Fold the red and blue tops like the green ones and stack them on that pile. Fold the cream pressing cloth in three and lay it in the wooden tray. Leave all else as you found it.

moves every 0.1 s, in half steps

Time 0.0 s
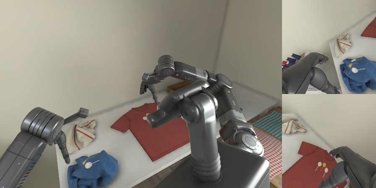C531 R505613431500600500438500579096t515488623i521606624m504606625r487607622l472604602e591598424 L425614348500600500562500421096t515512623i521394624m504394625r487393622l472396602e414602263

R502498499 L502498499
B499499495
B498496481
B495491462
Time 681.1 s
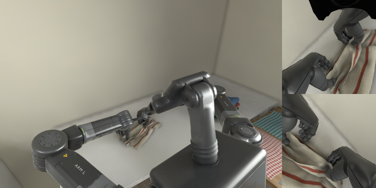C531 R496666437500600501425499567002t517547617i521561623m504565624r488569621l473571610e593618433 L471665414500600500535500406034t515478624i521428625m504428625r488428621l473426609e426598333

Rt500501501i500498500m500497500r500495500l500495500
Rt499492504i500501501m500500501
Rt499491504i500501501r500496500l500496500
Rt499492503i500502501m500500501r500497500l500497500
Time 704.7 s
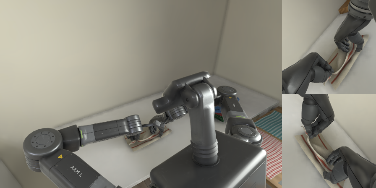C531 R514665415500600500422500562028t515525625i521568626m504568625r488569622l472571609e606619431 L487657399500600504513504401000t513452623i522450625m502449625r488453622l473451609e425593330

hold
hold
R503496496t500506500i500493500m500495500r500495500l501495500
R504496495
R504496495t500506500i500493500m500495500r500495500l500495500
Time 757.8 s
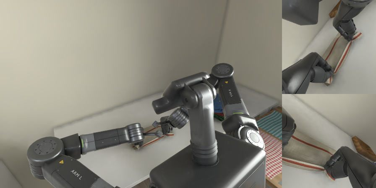C531 R525665417498600506475494597000t512543623i521543623m503549626r487547622l472549609e594586427 L492665397500600506498506400000t515456624i521449626m504450625r488453621l472451609e423603331

R501502497
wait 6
R500500500
L501500497
R501502497
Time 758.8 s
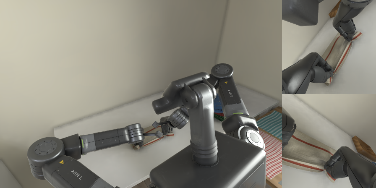C531 R525666417498600506475494597000t512543623i521543623m503549626r487547622l472549609e593587428 L492666397500600506498506400000t515456624i521449626m504450625r488453621l472451609e423603331

R501502497
hold
hold
Rt507530484i497486492l500501500 Lt505466481
Rt505518492i499497498m502497497r499507501l498506501 Lt503480490i499510496m500501498r499493502l498493502
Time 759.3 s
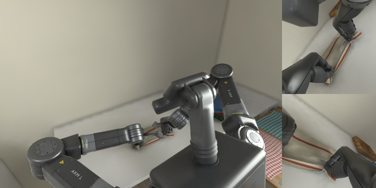C531 R525666417498600506475494597000t512543623i521543623m503549626r487547622l472549609e593587428 L492666397500600506498506400000t514456624i521449626m504450625r488453621l472451609e423603331

Rt503495499i500514502m500515501r499516501l498518501 Lt501506499i500489501m500489500r499482502l498482502
Rt502477502i501526503m501523500r500525500l499525500 Lt501520500i501479500m500476501r500472501l499474501
Rt502471503i500528501r500518499l501519500 Lt500532501i499475499m500479500r500479500l502476499
Rt501478502i499521500m502517499r501509499l501510499 Lt499526501m500485499r501490498
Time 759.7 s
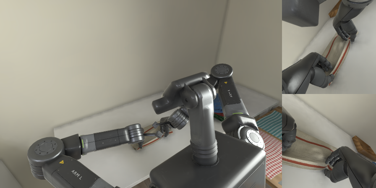C531 R525666417499600506475494597025t514528624i522566626m504569626r487569622l471572610e593587428 L492666397500600505498505400026t516472624i522431626m504430626r487428623l471426611e423603331

Rt501489500m501509499r501507499l502506499 Lt500513500m500491499r501494499l502493498
Rt501494500i500502500m500504500r501505500 Lt500503500m500495500
Rt501495500m499500500 Lm500497501
Ri500499500
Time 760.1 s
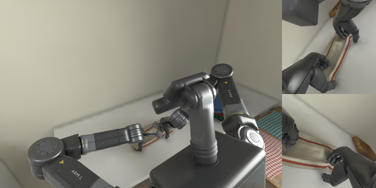C531 R525666417499600506475494597044t515518624i521576626m504577625r488576622l473578609e593587428 L492666397500600506498506400048t515485624i521422625m504422625r488422622l473420609e423603331

Rm500499500 Li500501500
hold
Rt500498500
Rt500499500 L499500498
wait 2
L502500499
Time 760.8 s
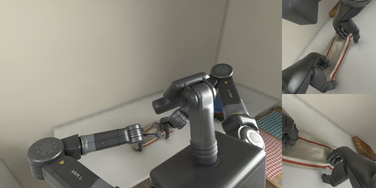C531 R525666417499600506475494597044t515517624i521575625m504576625r488576622l473578609e593587428 L492666397500600506498506400047t515485624i521422625m504422625r488422622l473420609e423604331

Rt500500501
hold
hold
Rt499500500
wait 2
Rt500501500 L500498500t500499500
R500498500 L499498503
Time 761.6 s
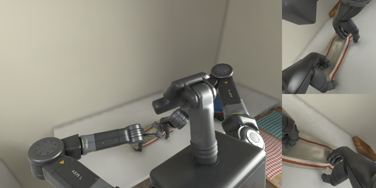C531 R525666417499600506475494597043t515517625i521575625m504576625r488576622l473578609e593587428 L492666397500600505498505400047t515485624i521422625m504422625r488422622l473420609e423604331

hold
R501498502 L501500502
L501498502
R500500500 L500498504
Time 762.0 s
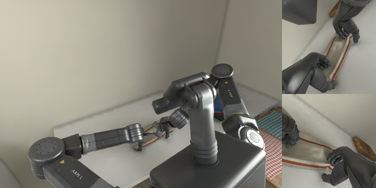C531 R525666417499600506475494597043t515518625i521575625m504576625r488576622l473578609e594587428 L492666398500600505498505400047t515484624i521422625m504422625r488422622l473420609e424604332

hold
R500498500
Rt500501499 L501500497
hold
Lt501500500
hold
Rt500500501
Lt501501501
hold
